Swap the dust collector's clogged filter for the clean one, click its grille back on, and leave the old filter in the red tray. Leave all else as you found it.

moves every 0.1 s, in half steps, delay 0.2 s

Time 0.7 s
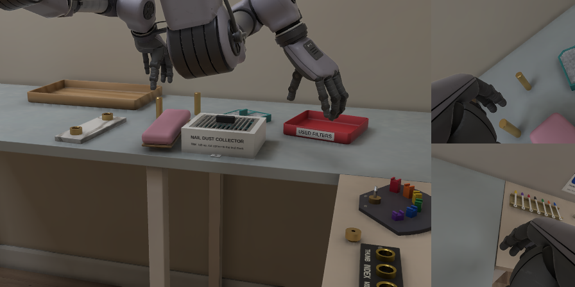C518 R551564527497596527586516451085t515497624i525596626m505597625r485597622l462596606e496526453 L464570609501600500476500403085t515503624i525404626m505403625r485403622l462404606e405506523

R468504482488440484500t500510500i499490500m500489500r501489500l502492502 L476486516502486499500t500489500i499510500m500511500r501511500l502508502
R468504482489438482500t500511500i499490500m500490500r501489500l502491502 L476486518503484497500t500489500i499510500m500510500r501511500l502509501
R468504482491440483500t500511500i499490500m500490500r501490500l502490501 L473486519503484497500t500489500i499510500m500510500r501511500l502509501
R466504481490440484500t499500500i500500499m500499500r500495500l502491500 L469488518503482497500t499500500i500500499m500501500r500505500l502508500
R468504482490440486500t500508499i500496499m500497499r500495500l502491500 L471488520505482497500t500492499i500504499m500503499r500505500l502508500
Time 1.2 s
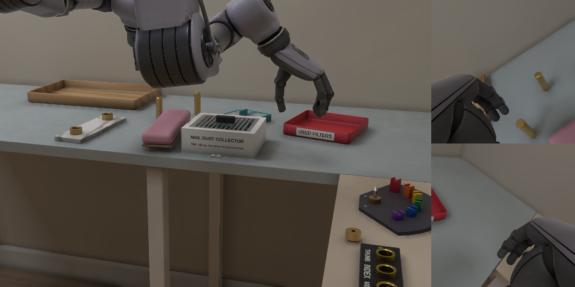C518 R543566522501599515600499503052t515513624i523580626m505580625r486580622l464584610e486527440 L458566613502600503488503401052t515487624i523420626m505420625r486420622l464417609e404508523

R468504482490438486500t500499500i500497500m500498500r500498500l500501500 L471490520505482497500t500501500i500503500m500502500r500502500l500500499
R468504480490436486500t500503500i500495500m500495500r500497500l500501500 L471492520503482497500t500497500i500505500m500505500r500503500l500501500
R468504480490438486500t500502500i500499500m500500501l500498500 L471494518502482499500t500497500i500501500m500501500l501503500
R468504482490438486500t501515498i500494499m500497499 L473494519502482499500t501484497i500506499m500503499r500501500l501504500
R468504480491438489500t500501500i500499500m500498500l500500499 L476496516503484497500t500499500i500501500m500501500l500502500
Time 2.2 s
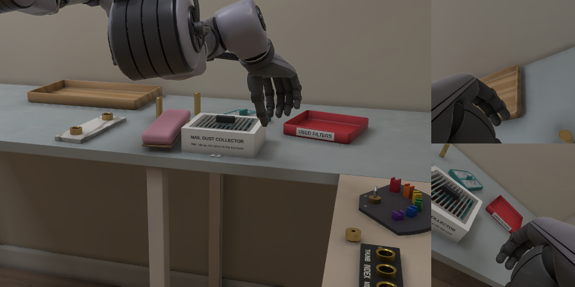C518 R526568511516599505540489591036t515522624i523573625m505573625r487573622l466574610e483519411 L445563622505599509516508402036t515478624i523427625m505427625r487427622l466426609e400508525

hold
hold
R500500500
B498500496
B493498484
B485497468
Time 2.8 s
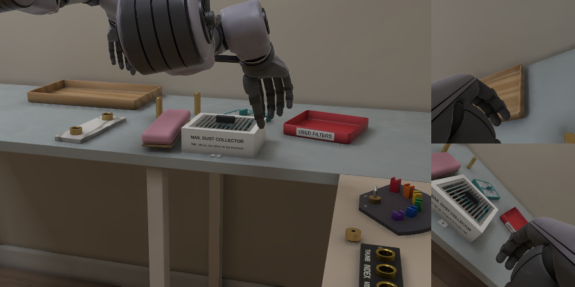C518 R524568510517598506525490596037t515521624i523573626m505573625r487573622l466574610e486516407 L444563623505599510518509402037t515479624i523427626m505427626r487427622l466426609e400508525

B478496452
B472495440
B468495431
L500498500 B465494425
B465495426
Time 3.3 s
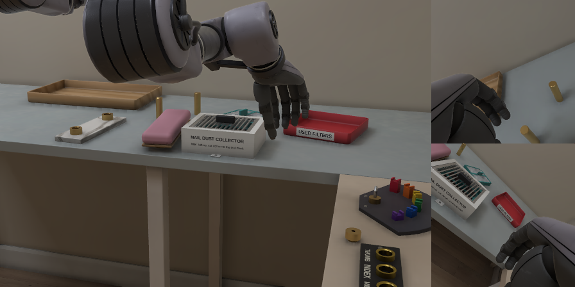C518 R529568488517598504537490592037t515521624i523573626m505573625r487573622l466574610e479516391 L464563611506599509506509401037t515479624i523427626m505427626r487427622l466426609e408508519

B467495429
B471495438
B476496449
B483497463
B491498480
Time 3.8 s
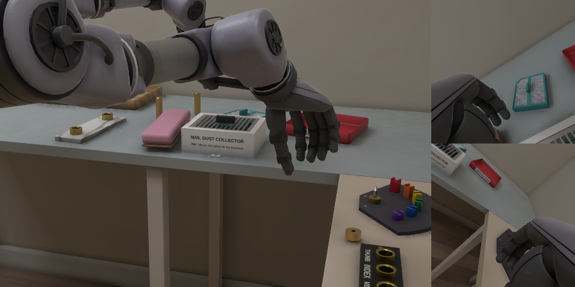C518 R531568442517598500559490580037t515521624i523573626m505573625r487573622l466574610e458516360 L499563577508599507481509402037t515479624i523427626m505427626r487427622l466426609e421508503

hold
hold
hold
hold
hold
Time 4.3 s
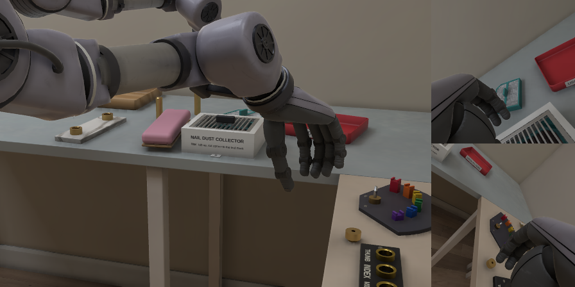C518 R529568430518598499565490576037t515521624i523573626m505573625r487573622l466574610e450516353 L507563566509599507474509404037t515479624i523427626m505427626r487427622l466426609e424508498

hold
L498528498t500499501i500503500m500502500r500502500l500502500
L495558495t500496501i499506500m500505500r500505500l501505500
L493576493t500495500i499506500m500506500l501505500
L493568495t500494500i499506500m500506500r500505500l501505500
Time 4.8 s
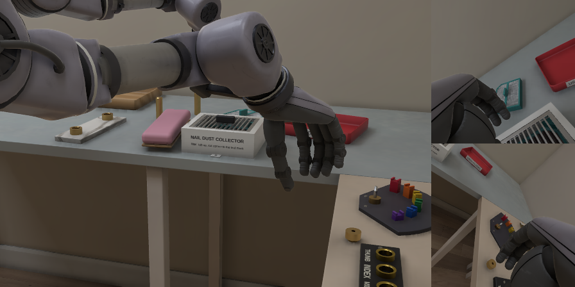C518 R529568430518598498564490576037t515521624i523573626m505573625r487573622l466574610e451516353 L507563567509599507474509404037t515479624i523427626m505427626r487427622l466426609e424508498

L495554495t500494500i499507500m500506500r500505500l501505500
L495540495t500495500i499507500m500506500r500505500l501505500
L498522498t500495500i499507500m500506500r500505500l501505500
L500512500t500494500i499507500m500506500r500505500l501504500
Lt500494500i499507500m500506500r500505500l501505500
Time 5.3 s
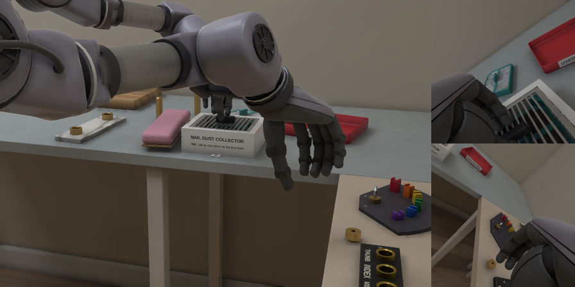C518 R529568430518598498564490576037t515521624i523573626m505573625r487573622l466574610e450516353 L505580565509599507474509404018t515471625i522438626m505437626r488436622l468435609e425506501

Lt500494499i500502499m500506499r500505500l501505500
Lt500497499i500503498m500501499r500506500l501505500
Lt501487496i499510497m500503498r501507500l501506500
Lt502477491i499516495m500507497r501507500l502507500
Lt504469487i498520492m500509496
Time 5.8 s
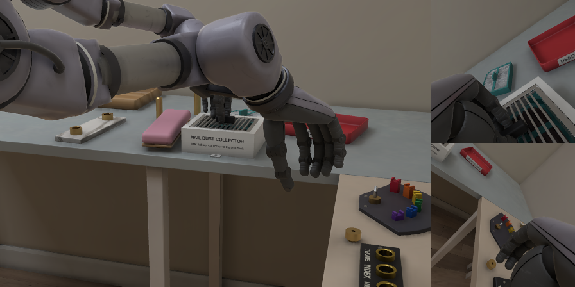C518 R529568430518598498564490576037t515521624i523573626m505573625r487573622l466574610e450516353 L505582565509599507474509404008t515466625i521443626m505443626r488444622l470443609e426505502

Li498520491
Li498521491m500510496r500502500
Lt504471487l500501500
L498500500
L498496500
L498494500500498500500
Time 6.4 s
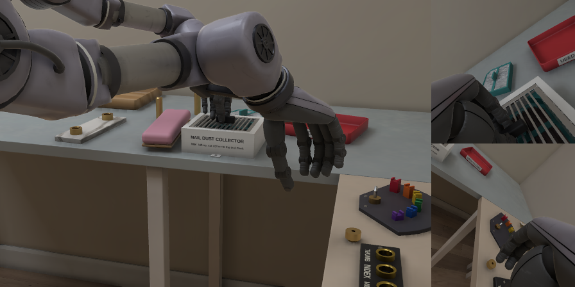C518 R529568430518598498564490576037t515521624i523573626m505573625r487573622l466574610e451516353 L505582565509599507474509404005t515464625i521444627m505443626r489452622l471450609e426505502

L500490500
L500486500
L500482502
L500478502
L500474500
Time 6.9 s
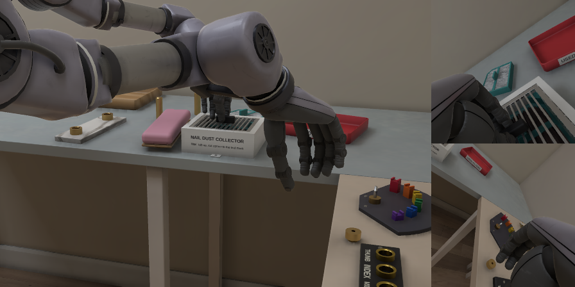C518 R530568430518598498564490576037t515521624i523573626m505573625r487573622l466574610e451516353 L505581565509599507475509404005t515463624i521443627m505443626r489452622l471450609e425506501

L500460500t505472487m500511494
L500452500
L500458500
L500472500
L500488500
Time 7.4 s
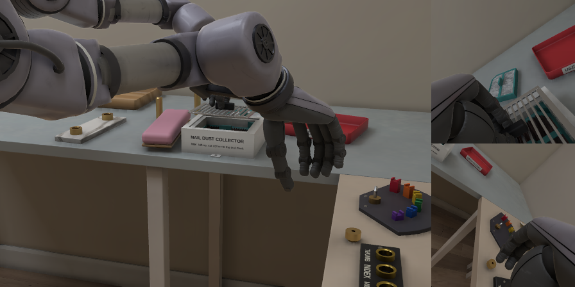C518 R529568430517598498564490576037t515521624i523573626m505573625r487573622l466574610e451516353 L505572565509599507475509404005t514464624i521444627m505443626r489452622l471450609e423509498

hold
hold
hold
B501500501
B505503504
B513509511
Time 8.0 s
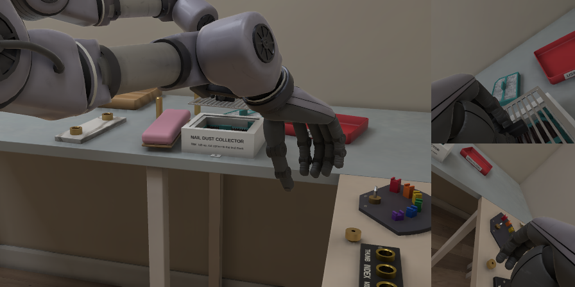C518 R529568430518598498564490576037t515521624i523573626m505573625r487573622l466574610e451516353 L505568565509599507475509404005t514464624i521444627m505443626r489452622l471450609e423509497

B522516520
B531522529
B539527536
B546532542
B551537547
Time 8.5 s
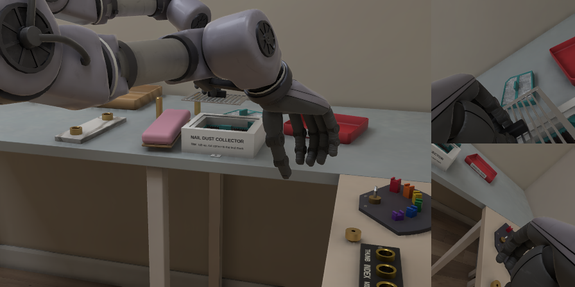C518 R530568446518598499561490579037t515521624i523573626m505573625r487573622l466574610e455516365 L499568579508599508480509403005t514464624i521444627m505443626r489452622l471450609e420509507

B555540550
B557542553
B557542553
B557542553
B554540550
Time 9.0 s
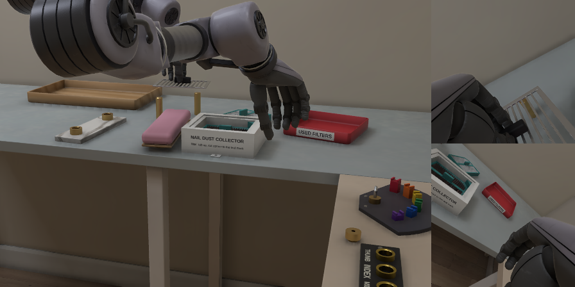C518 R527568497518598502547490588037t515521624i523573626m505573625r487573622l466574610e466516405 L474568624507599509496509400005t514464624i521444627m505443626r489452622l471450609e408509539

L500500498t506472487m500511494 B549536545
B543531540
B536526534
B529521528
B521514519
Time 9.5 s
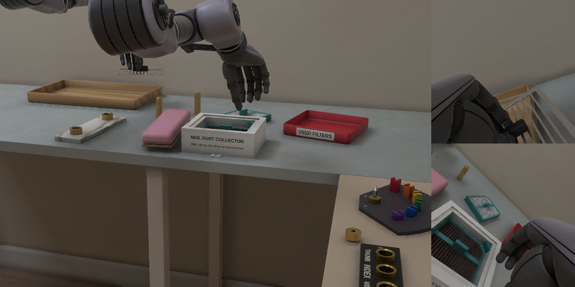C518 R515568546517598505532490594037t515521624i523573626m505573625r487573622l466574610e470516448 L443568662506599510512509401005t515464624i521444627m505443626r489452622l471450609e390509570

B511507510
hold
hold
hold
hold
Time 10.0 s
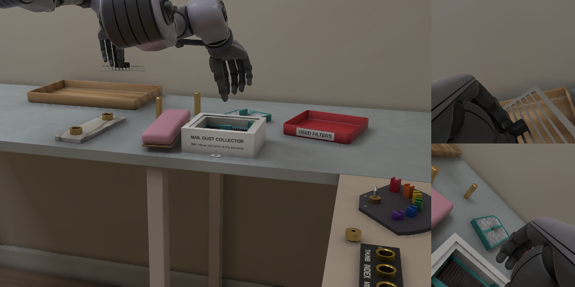C518 R508568567517598506525490596037t515521624i523573626m505573625r487573622l466574610e470516463 L427568677505599510519509402005t515464624i521444627m505443626r489452622l471450609e383509580

hold
hold
R499530498t500502500i500497500m500498500r500498500l500499500
R495560494t500505500i499494500m500495500r500495500l501496500
R492576493i499494500m500495500r500495500
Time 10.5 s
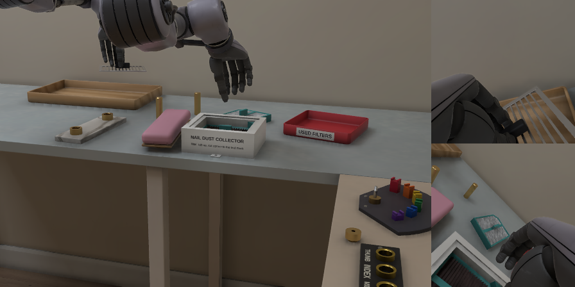C518 R508568566516598506525490596037t515521624i523573626m505573625r487573622l466574610e470516463 L427568677505599510519509402005t515464624i521444627m505443626r489452622l471450609e383509580

R494572494t500505500i499494500m500495500r500495500l501496500
R495558494t500504500i499493500m500495500r500495500l501495500
R497538497t500504500i499493500m500495500r500495500l501495500
R498522499t499504500i499493500m500495500r500495500l501494500
R500514500t499504500i499493499m500495500r500495500l501494500
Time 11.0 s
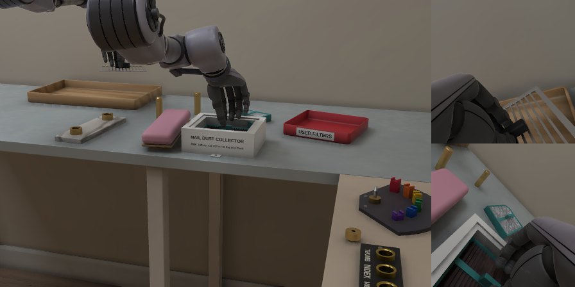C518 R507584565516598506525490596022t516528624i522564626m505566625r488566622l467568610e464518466 L427568677505599510519509402005t515464624i521444627m505443626r489452622l471450609e383509580

Rt500504500i499493499m500495500r500495500l501494500 Lt505472488i498522490
Rt500505500i499494500m500495500r500494500l501494500
Rt500505500i500499500m500495500r501494500l501494500
Rt500505500i500500499m500495500r501494500l501494500
Rt501500500i500501499m500494500l501495499
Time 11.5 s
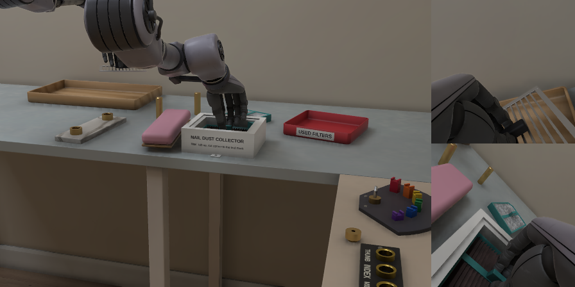C518 R506587565516598506525490596008t515533625i521555626m505558626r488557622l469559610e464519467 L427568677505599510519509402005t515464624i521444627m505443625r489452622l471450609e383509580

Rt501509497i499492498m500498499r501494500l501494499
Rt502519493i499486496m500496497l501496500
Rt503527488i499484494m500494495
Rt503525489m500493496
R500494500i499484493m500492496l500499500
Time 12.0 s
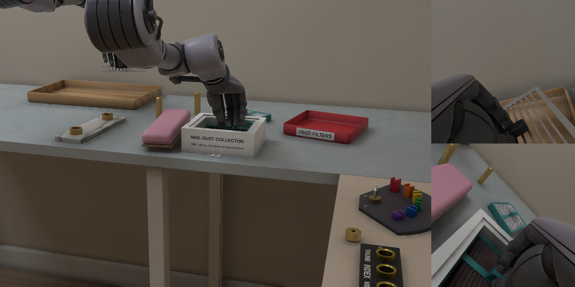C518 R506587565516598506525490596003t514536624i521554626m505555626r489549622l471550609e464519467 L427568677505599510519509402005t515464624i521444627m505443625r489452622l471450609e383509580

R500484500t504524490
R500464500i499483493
R502442501
R503430503
R501422502
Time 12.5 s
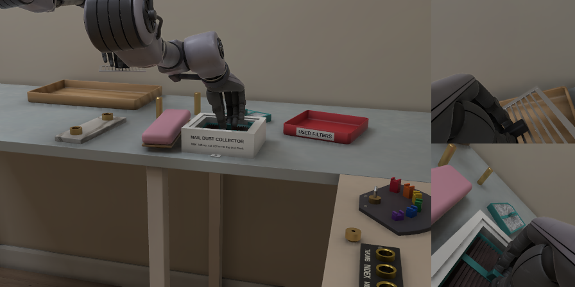C518 R506585564516598506525490596002t515537624i521554626m505555625r489548622l472549610e464518466 L427568677505599510519509402005t515464624i521444627m505443625r489452622l471450609e383509580

R499434502
R499460498
R499486498
hold
hold
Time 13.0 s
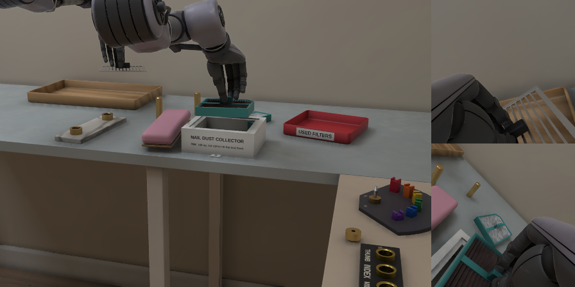C518 R506569565517598506525489596002t514537624i521553626m505555625r489548622l472549610e468516462 L427568677505599510519509402005t515464624i521444627m505443625r489452622l471450609e383509580

hold
R522494511500502500500
R545488522500506500500
R571488534502508501500
R583492542501510502500
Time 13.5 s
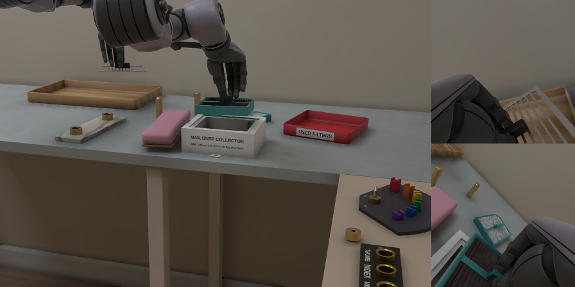C518 R507569565516598506526490596002t514537624i521553626m505555625r489548622l472549610e470516462 L427569677505599510519509402005t515464624i521444627m505443625r489452622l471450609e383509580

R594496548502512501500
R596498548502512501500
R593500545502512501500
R593502545500512500500
R594502548501512498500
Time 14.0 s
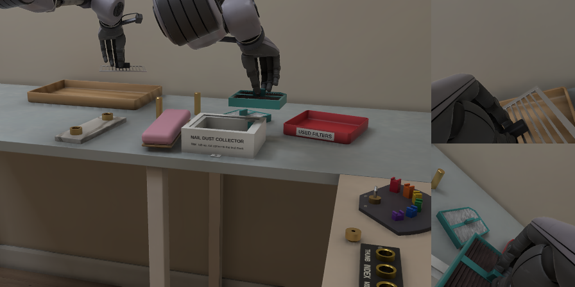C518 R529567576516599506534489593002t514537624i521553626m505555625r489548622l472549610e491515472 L427568677505599510519509402005t515464624i521444627m505443625r489452622l471450609e383509580

R592504547501512498500
R591506545502512499500
R595508546502512501500
R592512547502510501500
R588516546502510499500
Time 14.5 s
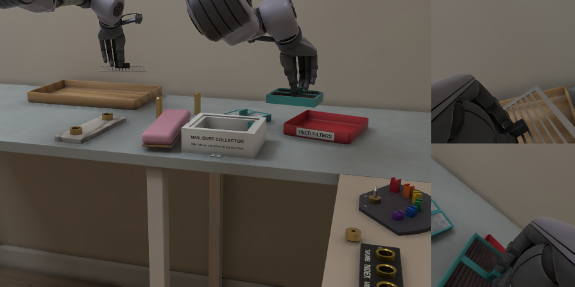C518 R551568586516599505543489590002t514537624i521553626m505555625r489548622l472549610e503515489 L427568677505599510519509402005t515464624i521444627m505443625r489452622l471450609e383509580

R567518535501508498500
R542520521501506498500
R520514510i499483492
hold
hold
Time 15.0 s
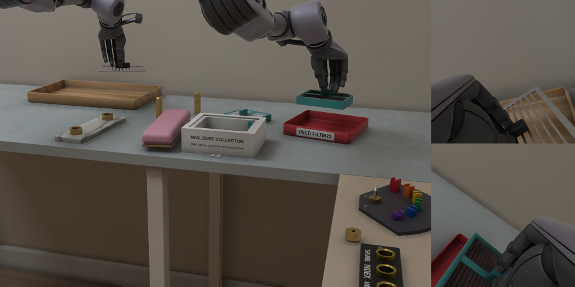C518 R572572597516599505551488585002t514537624i521553626m505555625r489548622l472549610e507514508 L427568677505599510519509402005t515464624i521444627m505443625r489452622l471450609e383509580

hold
R500532500
R500562500498502499500
R498572501
R499560502499504498500
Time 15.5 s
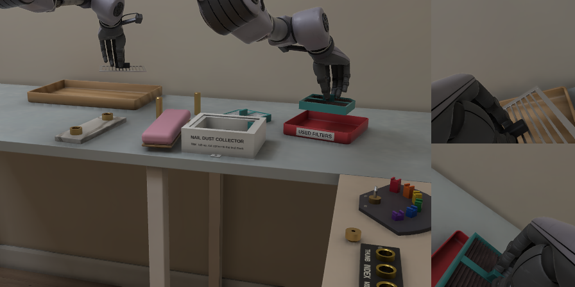C518 R573577597516599505551487585002t514537624i521553626m505555625r489548622l472549610e506515510 L427568677505599510519509402005t515464624i521444627m505443625r489452622l471450609e383509580

R502542501
R500526500 Lt505473489i498522490
R500516500
R500508500
hold
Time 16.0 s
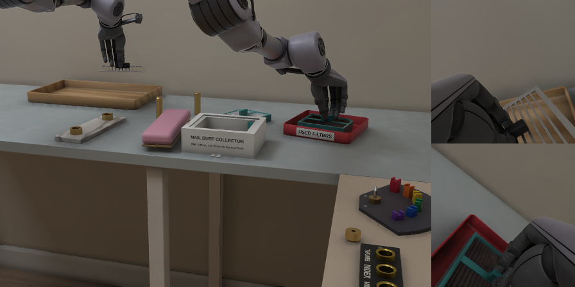C518 R573589598517598504553488584002t514537624i521553626m505555625r489548622l472549610e502516518 L427568677505599510519509402005t515464624i521444627m505444625r489452622l471450609e383509580

R500500500
Rt505524490i499482492
hold
R502506501t504518494i499487495m500494498
R502508501t501506498i500495498m500498499
Rt499500500i500501500m500501500
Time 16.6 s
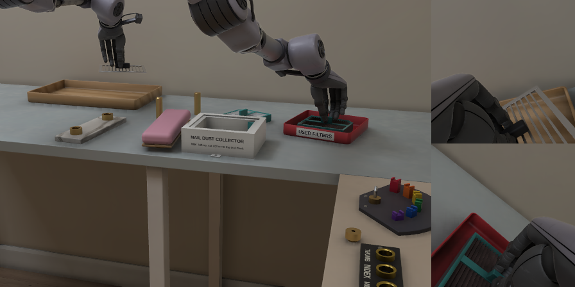C518 R573590597517598504553488584002t514537624i521553626m505555625r489548622l472549610e502516519 L427568677505599510519509402006t515465625i521445626m505444625r489452622l471450609e383509580

Rt500500499r500501500l500501500
R499504498t500499500i500501500m500501500r500502500l500502500
R499502498m500501500r500502500
R499496498t500497500i500503499m500503499r500504500l499504500
R499482498t501493500i501509499m500506499r499507500l499506500
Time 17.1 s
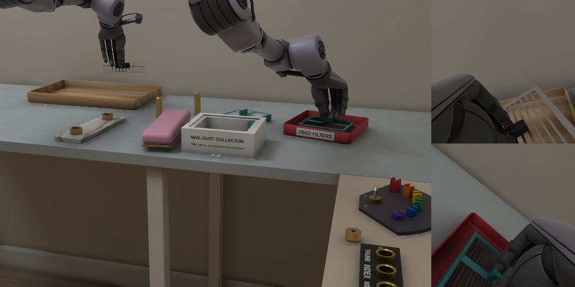C518 R574590598517598504553487584005t514535624i521555626m505556626r489548622l471550609e502516520 L427568677505599510519509402006t515465625i521445626m505444625r489452622l471450609e383509580

R498464501t501490500i501513499m500509500r499511500l497516501
R491448503502492499500t501490500i501512500m500510500r498519501l496517500
R479442508506482495500t500491500i501510500m500510500r499513500
R456442514512466489500t500495500m500507500r499508499l499506499
R437452521514452483500r500505499l499505500
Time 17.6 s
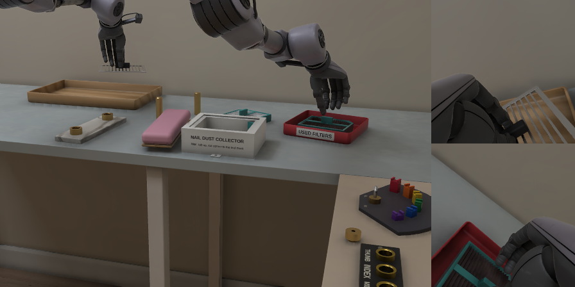C518 R572582598518598506550486586029t515524624i522569625m505567625r488566623l468567610e503516515 L427568677505599510519509402006t515465625i521445626m505444625r489452622l471450609e383509580

R423466525512442481500
R422476529510438480500
R422486530505438483500
R419490532499438483500i500499500
R416496535493438488500
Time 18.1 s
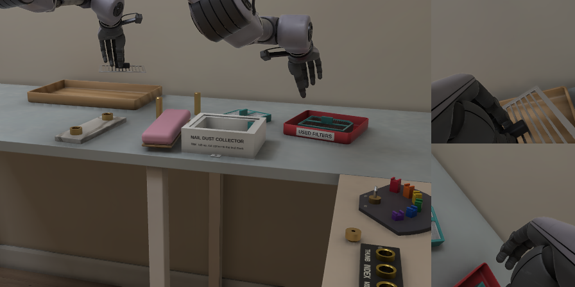C518 R556572605526593525505473596038t515520624i523573625m505573625r487573621l466574610e503517502 L427568677505599510519509402006t515465625i521445626m505444625r489452622l471450609e383509580

R418502536487438494500
R422506537481438500500
R424512535478438504500
R426518536478438510500
R433524534478442512500
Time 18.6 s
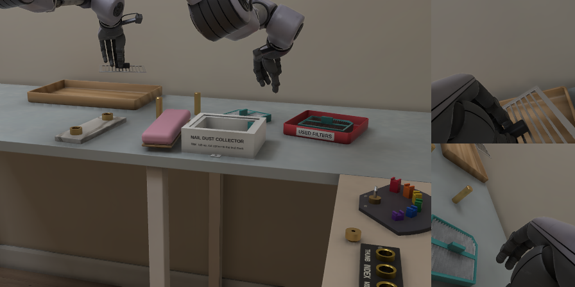C518 R535572613518594528452484586037t515520624i523572625m505573625r487573621l466574610e502517508 L427568677505599510519509402006t515465625i521445626m505444625r489452622l471450609e383509580

R448528528481454513500 Lt505472488m500509496
R465530519489470509500
R482522505494486506500
R493508502
hold
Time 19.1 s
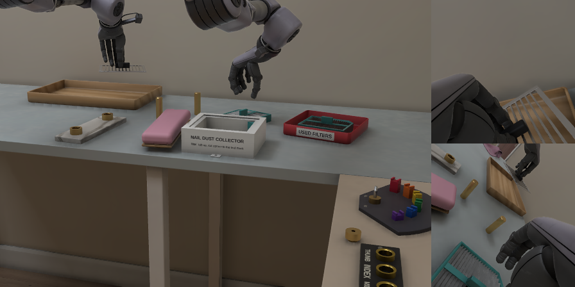C518 R521579619502598518423490563037t515520624i523572625m505573625r487573621l466574610e499515530 L427568677505599510519509402006t515465625i521445626m505444625r489452622l471450609e383509580

R500500500500500500500
R500506500t500501500m500499500r500499500l500499500
R500532500t500504500i500496500m500496500r500495500l501496500
R498556501m500496500
R496558501t500504500i500496500m500496500r500495500l501496500
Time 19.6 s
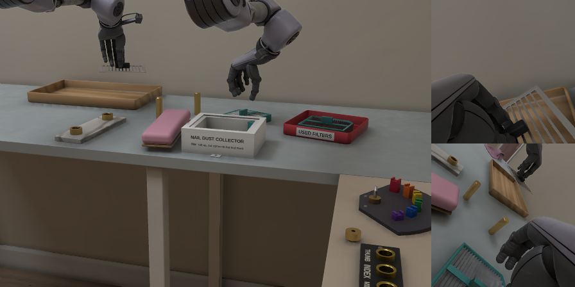C518 R521580619501598517423489563036t515521624i523572625m505572625r487572621l466573610e499514532 L427568677505599510519509402006t515465625i521445626m505444625r489452622l471450609e383509580

R498540501t500503500i500496500m500496500r500495500l501495500
R499524502t500503500m500496500r500495500l501495500
R500514500t500503500i500496500m500496500r500495500l501494500
R500508500t500503500i500496500m500496500r500495500l501494500
Rt500503500i500496500m500496500r500495500l501494500
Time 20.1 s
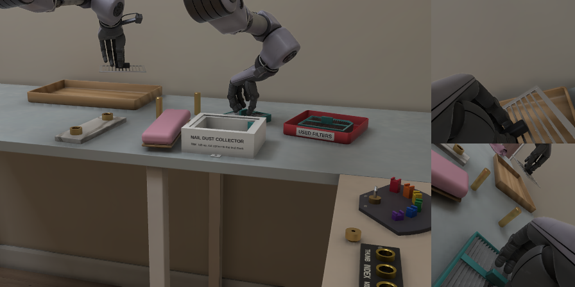C518 R520591620501598518423489563024t515527624i522566625m505565625r488564622l468565610e497512539 L427568677505599510519509402006t515465625i521445626m505444625r489452622l471450609e383509580

Ri500496500m500495500r500495500l501494500
Rt500503500i500496500m500495500r500495500l501494500
Rt500502501i500496500m500495500r500495500l501494500
Rt500502501i500496500m500495500r500495500
Rt501503501i500496500m500495500r500496500
